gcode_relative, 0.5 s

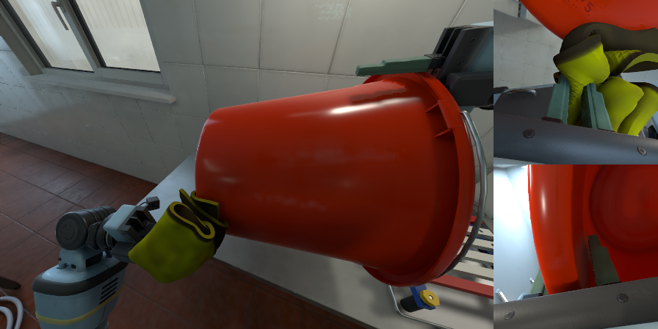R 441 -171 548, 34 93 -14, -2 -14 -99, 29. L 317 106 321, -17 -98 5, 2 5 100, 14. Base. Head 0 40. Camera 179 0 614, 77 0 -64, 0 -100 0

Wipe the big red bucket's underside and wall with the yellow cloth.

T1 G91 G1 X0.0 Y0.0 Z0.0 A0.0 B0.0 C0.0 S0.0
T2 G91 G1 X5.8 Y12.0 Z-54.7 A-2.0 B-11.0 C0.8 S8.4
